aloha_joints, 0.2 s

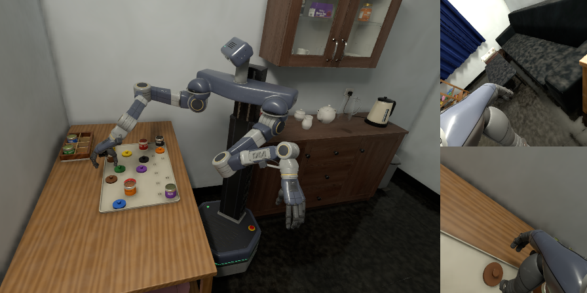R joints 61 92 -97 89 55 -76 84, 552 -401 100, 0 1 -100, 66 -75 -1, 66, tips 14 6 125, 24 87 126, 6 87 126, -10 40 66, -22 39 59. L joints -19 62 65 116 -47 -95 -36, 421 415 145, 0 -1 -100, -77 -64 0, 96, tips 15 12 123, 21 -106 124, 4 -106 125, -13 -107 122, -28 -104 102. Torso joints 514. Base. Camera 1164 498 817, -77 -39 -50, -50 86 9
[-0.339, 1.079, 1.135, 2.029, -0.814, -1.653, -0.636, 1.00, 0.015, 0.012, 0.123, 0.021, -0.106, 0.124, 0.004, -0.106, 0.125, -0.013, -0.107, 0.122, -0.028, -0.104, 0.102, 1.062, 1.606, -1.697, 1.546, 0.968, -1.321, 1.458, 0.69, 0.014, 0.006, 0.125, 0.024, 0.087, 0.126, 0.006, 0.087, 0.126, -0.010, 0.040, 0.066, -0.022, 0.039, 0.059, 0.514, 0.000, 0.000, 0.000]

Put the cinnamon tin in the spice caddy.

[-0.357, 1.045, 1.172, 2.031, -0.778, -1.625, -0.628, 1.00, 0.015, 0.012, 0.123, 0.021, -0.106, 0.124, 0.004, -0.106, 0.125, -0.013, -0.107, 0.122, -0.028, -0.104, 0.102, 0.950, 1.565, -1.709, 1.581, 0.916, -1.398, 1.570, 0.69, 0.014, 0.007, 0.125, 0.024, 0.088, 0.126, 0.006, 0.088, 0.126, -0.010, 0.040, 0.066, -0.021, 0.039, 0.059, 0.527, 0.000, 0.000, 0.000]
